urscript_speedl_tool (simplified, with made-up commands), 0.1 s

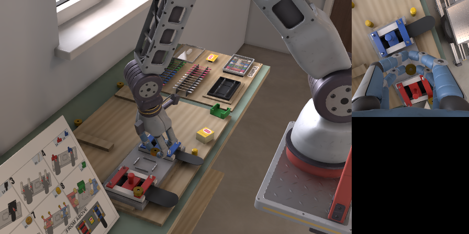R 6 793 1030, 19 95 24, 69 4 -72, 0, tips 18 -9 143, 18 3 141, -18 18 145, -18 -17 146. Camera 899, 4 56 83, 100 -6 0

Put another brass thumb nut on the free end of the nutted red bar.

speedl(in_tool([-0.126, 0.046, 0.004, 0.18, 0.20, -0.89]), a=5)
rq_move(233)
set_thumb([0.000, -0.023, 0.010])
set_index([0.000, 0.011, 0.010])
set_middle([0.000, 0.011, 0.010])
set_ring([0.000, -0.011, 0.010])
